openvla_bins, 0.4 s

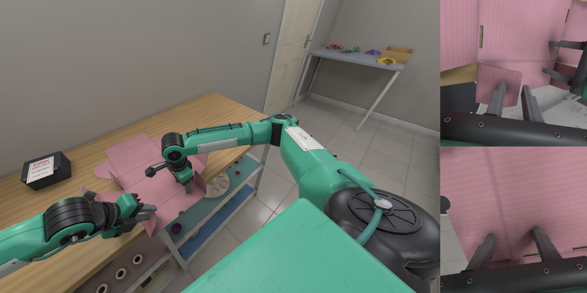R -147 153 647, -1 73 68, -68 -50 53, 60. L -226 211 517, 39 29 88, 61 -79 -2, 25. Base. Head -34 43. Camera 567, 0 -73 -68

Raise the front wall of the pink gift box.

128 128 128 128 128 128 140 137 139 151 115 130 126 45 128 128 128 128 128
